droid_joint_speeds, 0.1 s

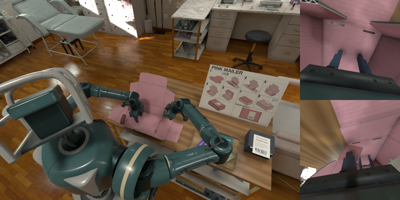R joints 74 49 -88 95 103 -55 -52, 486 -127 69, 6 57 -82, -100 2 -6, 0. L joints 76 22 -96 95 76 -80 -14, 428 47 15, 0 0 -100, 100 2 0, 46. Torso joints 426. Base. Camera -60 -378 897, 56 36 -74, 43 -89 -10

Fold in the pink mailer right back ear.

[0.37, -0.59, -0.42, 0.28, -1.34, -0.05, 1.56, 1.00, 0.01, 0.00, 0.00, 0.00, 0.00, -0.01, 0.01, 0.58, -0.002, 0.000, 0.000, 0.00]
